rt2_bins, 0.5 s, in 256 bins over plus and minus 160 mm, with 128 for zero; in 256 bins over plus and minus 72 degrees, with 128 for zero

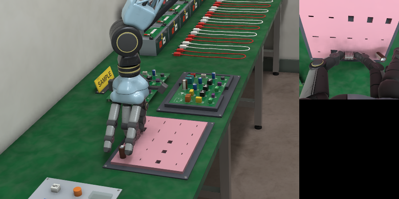R 617 345 26, -1 1 -100, -20 98 2, 29, tips 0 -28 176, 30 125 157, 0 25 178, -30 125 157. Camera -110 1329 736, 50 -74 -45, -85 -52 -9

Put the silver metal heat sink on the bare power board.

0 128 128 128 128 128 128 244 128 131 127 128 126 130 128 123 127 128 126 130
